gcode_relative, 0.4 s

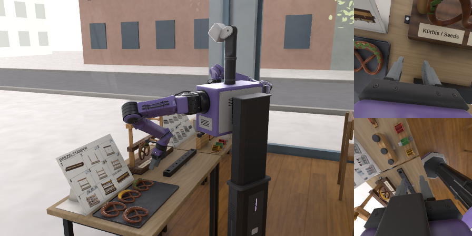R 432 -239 373, 0 0 -100, -95 -32 0, 35. L 359 302 63, 27 23 -93, 52 -85 -6, 50. Base. Camera -1174 1157 792, 81 -54 -24, -56 -83 -1

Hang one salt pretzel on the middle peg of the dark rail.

T1 G91 G1 X0.0 Y0.3 Z0.1
T2 G91 G1 X-79.9 Y78.1 Z-4.7 A-6.3 B9.6 C-0.2 S49.8
